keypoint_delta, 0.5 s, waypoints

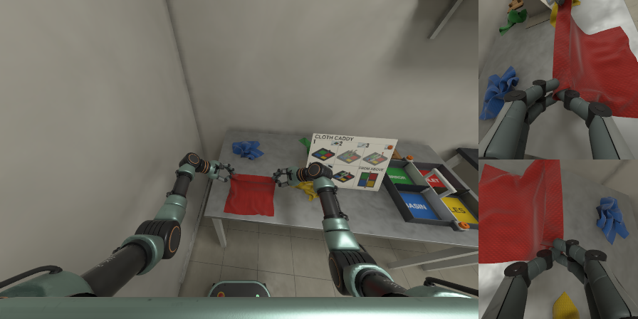R 186 674 461, -53 75 40, 10 -41 91, 0, tips 0 -5 146, 12 1 146, -12 2 147. L -41 676 487, 73 65 21, -10 41 -91, 0, tips 0 5 146, 12 -7 147, -12 -7 148. Base. Head 0 49. Camera 1610, 0 75 66, 100 0 0

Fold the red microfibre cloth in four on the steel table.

R500503504501500504502499503t500511495i500492496m500492496 L501503504498499504498499504t500478487i500517492m500518491 B500500500
